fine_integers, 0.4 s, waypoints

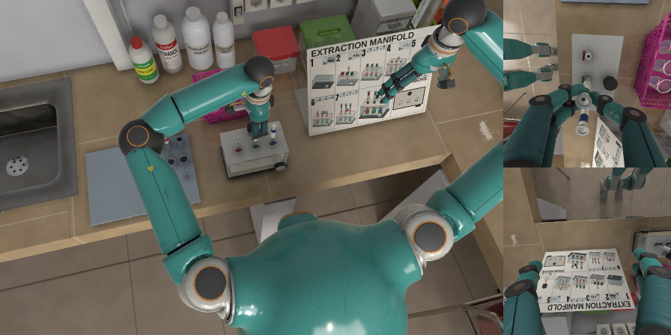R 385 -334 386, 0 1 -100, 0 100 1, 126, tips 0 -75 146, 12 74 147, -12 74 147. L 458 32 213, -7 3 -100, 100 0 -7, 2, tips 0 10 144, 12 -11 146, -12 -7 146. Base. Camera -47 169 1156, 38 -10 -92, -23 -97 1
38531,-33360,38611,-12,-31399,-145,12610,0,-7489,14558,1151,7363,14674,-1152,7363,14674,45758,3200,21304,-21774,-21686,373,191,0,1037,14427,1151,-1055,14570,-1151,-672,14568,0,0,0

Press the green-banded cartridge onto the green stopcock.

38601,-33336,38605,-8,-31392,-142,12610,0,-7487,14560,1151,7360,14675,-1152,7360,14675,45755,3320,20280,-21726,-21648,304,0,0,88,14085,1151,18,14184,-1151,-85,14353,0,-3,0
